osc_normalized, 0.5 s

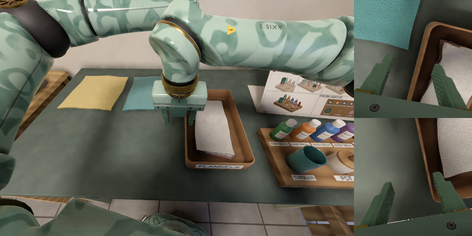R 406 64 959, 6 2 -100, 21 -98 -1, 56. L 576 100 958, 8 2 -100, 22 -98 0, 56. Base. Head 14 52. Camera 194 14 1244, 60 16 -78, 25 -97 0

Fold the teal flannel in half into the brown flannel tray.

[0.000, 0.004, 0.000, 0.000, 0.000, 0.000, -0.02, 0.000, 0.005, 0.000, 0.000, 0.000, 0.000, -0.02, 0.005, 0.611, -0.003, 0.000, 0.000]
